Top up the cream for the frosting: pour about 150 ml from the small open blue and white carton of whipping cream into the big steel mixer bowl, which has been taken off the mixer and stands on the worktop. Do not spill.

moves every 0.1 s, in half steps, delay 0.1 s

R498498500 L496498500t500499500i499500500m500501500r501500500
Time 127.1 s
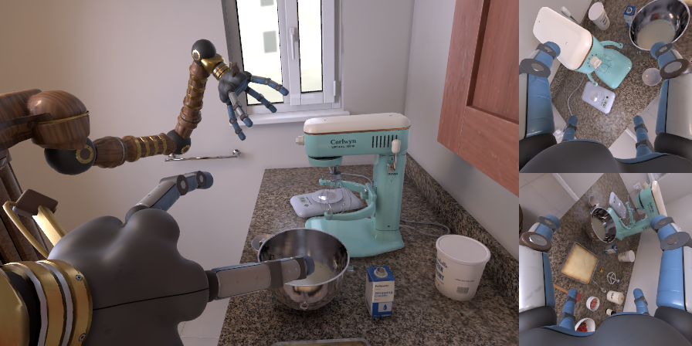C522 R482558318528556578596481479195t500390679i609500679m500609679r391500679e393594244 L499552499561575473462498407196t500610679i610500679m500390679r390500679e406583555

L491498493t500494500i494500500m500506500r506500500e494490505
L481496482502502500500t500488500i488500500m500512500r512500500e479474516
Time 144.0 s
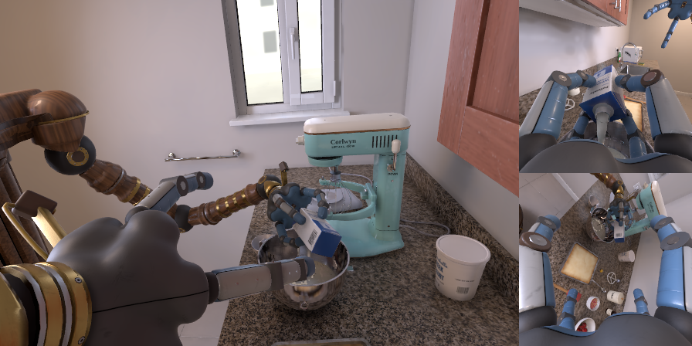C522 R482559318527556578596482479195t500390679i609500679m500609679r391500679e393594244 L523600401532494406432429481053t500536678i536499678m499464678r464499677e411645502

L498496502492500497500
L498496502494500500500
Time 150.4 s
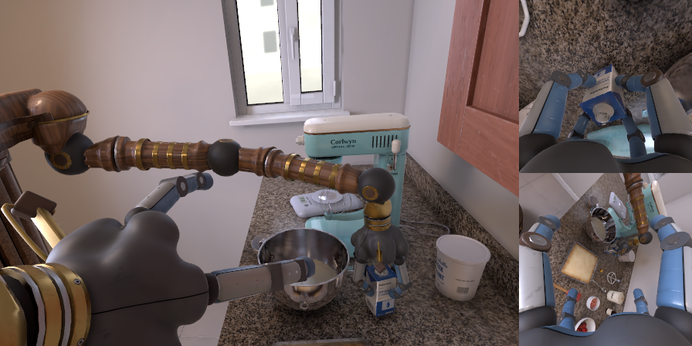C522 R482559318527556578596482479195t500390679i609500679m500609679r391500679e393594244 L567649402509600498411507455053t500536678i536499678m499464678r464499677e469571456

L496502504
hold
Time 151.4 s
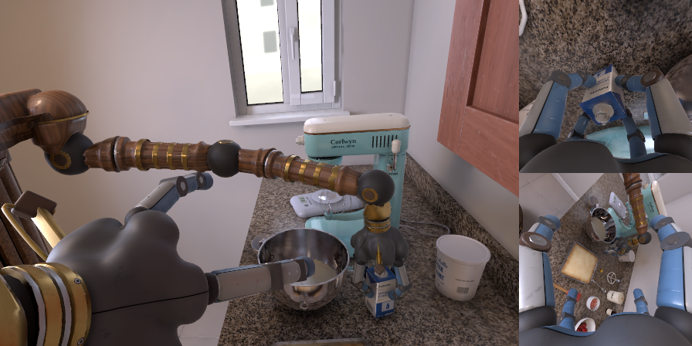C522 R482559318527556578596482479195t500390679i609500679m500609679r391500679e393594244 L567649402509600498411507455053t500536678i536499678m499464678r464499677e469571456

hold
hold
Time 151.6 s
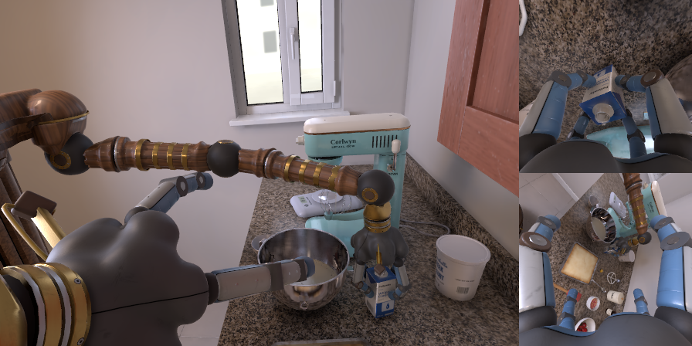C522 R482559318527556578596482479195t500390679i609500679m500609679r391500679e393594244 L567649402509600498411507455053t500536678i536499678m499464678r464499677e469571456

hold
hold
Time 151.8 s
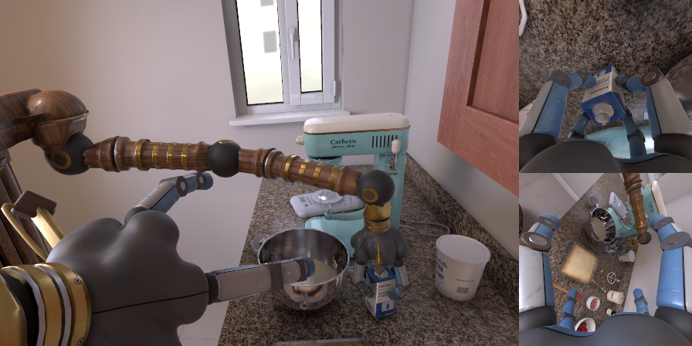C522 R482559318527556578596482479195t500390679i609500679m500609679r391500679e393594244 L567649402509600498411507455053t500536678i536499678m499464678r464499677e469571456

hold
hold
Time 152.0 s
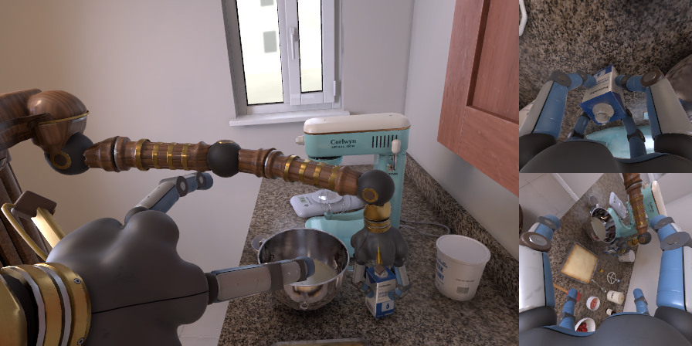C522 R482559318527556578596482479195t500390679i609500679m500609679r391500679e393594244 L567649402509600498411507455053t500536678i536499678m499464678r464499677e469571456

Lt500491496i487501495m501512495r512500495
Lt500496499i495500499m500505499r505500499
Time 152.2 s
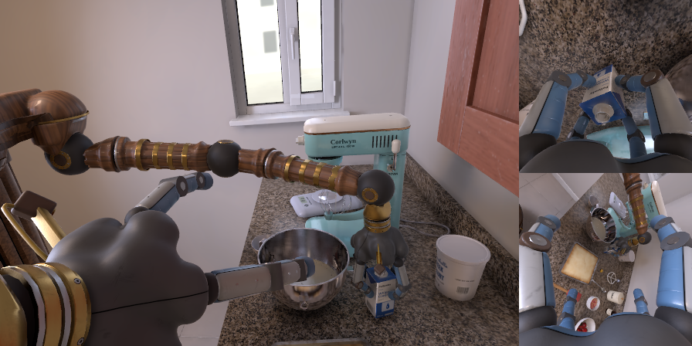C522 R482559318527556578596482479195t500390679i609500679m500609679r391500679e393594244 L567649402509600498411507455053t500536678i536499678m499464678r464499677e469571456

Lt500501500i501500500m500499500r499500500
Li501500500m500499500r499500500
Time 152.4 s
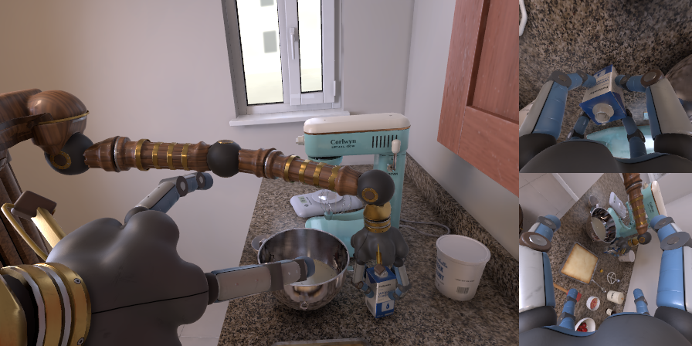C522 R482559318527556578596482479195t500390679i609500679m500609679r391500679e393594244 L567649402509600498411507455054t500537678i537499678m499463678r463499678e469571456

Lt500502500i502500500m500499500r498500500
Lt500502500i502500500m500498500r498500500
